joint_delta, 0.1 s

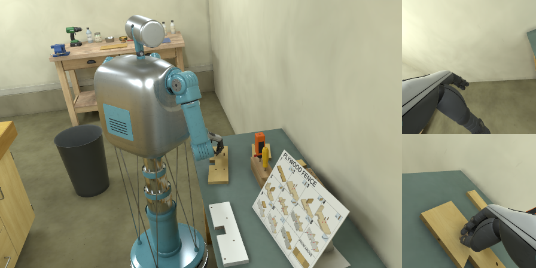R joints -6 21 -45 115 -31 -95 90, 288 -194 44, 2 -3 -100, 71 -70 4, 0, tips 16 38 124, 24 52 126, 6 52 125. L joints 39 43 -35 128 34 -98 50, 444 218 293, 0 0 -100, -100 0 0, 96, tips 15 12 123, 21 -106 124, 4 -106 125. Torso joints 434. Base. Camera -1029 -1204 1055, 67 57 -47, 61 -79 -8

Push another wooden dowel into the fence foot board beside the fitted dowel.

R500500500499500501500501t500501500i499498499m500501500 B500500500
